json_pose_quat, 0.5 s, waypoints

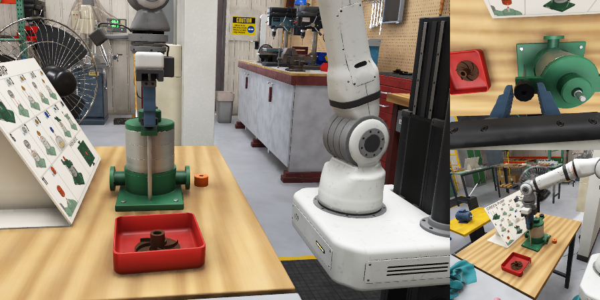R 533 83 177, 0 0 -100, 6 -100 0, 38. Camera 516 869 319, -16 -96 -25, -99 15 3
{"arm": {"position": [0.533, 0.083, 0.177], "rotation": [0.000, 1.000, 0.029, 0.000], "gripper": 0.038}}

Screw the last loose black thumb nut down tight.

{"arm": {"position": [0.533, 0.083, 0.176], "rotation": [-0.001, 0.827, 0.562, -0.001], "gripper": 0.037}}
